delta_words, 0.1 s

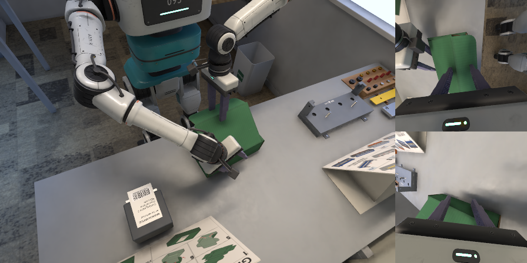R 178 693 330, 52 82 24, -70 57 -43, 65. L 102 583 470, 9 99 -14, -52 17 84, 54. Base. Camera 749, 5 83 55, 100 -6 0

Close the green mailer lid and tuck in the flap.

R right 0 tipaway 0 L right 3 down 9 near 5 tipnear 7 tipright 4 close 1
